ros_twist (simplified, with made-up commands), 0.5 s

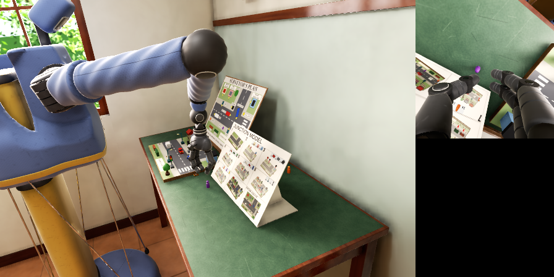R 560 -270 92, -3 -1 -100, -44 90 0, 22, tips 0 -23 177, 15 22 178, -15 22 178. Base. Camera 198 -1272 702, 34 85 -39, 91 -41 -10

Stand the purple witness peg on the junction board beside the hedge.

twist: {linear: {x: 0.009, y: -0.036, z: -0.031}, angular: {x: 0.03, y: -0.03, z: 0.15}}
gripper: {position: 0.022}
thumb: {thumb_x: 0.000, thumb_y: 0.000, thumb_z: 0.000}
index: {index_x: 0.000, index_y: 0.000, index_z: 0.000}
middle: {middle_x: 0.000, middle_y: 0.000, middle_z: 0.000}
cmd_vel: {linear: {x: 0.000, y: 0.000}, angular: {z: 0.000}}
